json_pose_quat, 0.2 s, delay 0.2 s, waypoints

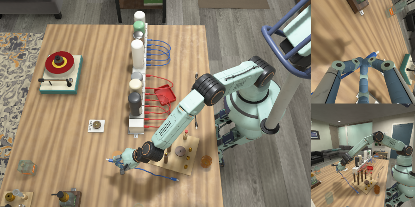R 653 379 159, 68 -6 -73, 29 -89 34, 0, tips 0 -7 146, 4 2 141, -7 6 146. Base. Camera 462 810 1469, 1 -50 -87, -100 0 0
{"arm": {"position": [0.653, 0.379, 0.159], "rotation": [0.109, 0.907, 0.204, 0.352], "gripper": 0.000, "thumb": [0.000, -0.007, 0.146], "index": [0.004, 0.002, 0.141], "middle": [-0.007, 0.006, 0.146]}, "base": [0.000, 0.000, 0.000]}

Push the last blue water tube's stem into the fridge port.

{"arm": {"position": [0.670, 0.323, 0.246], "rotation": [0.135, 0.916, 0.149, 0.348], "thumb": [0.000, 0.005, 0.138], "index": [-0.002, -0.001, 0.138], "middle": [0.007, -0.004, 0.134]}}
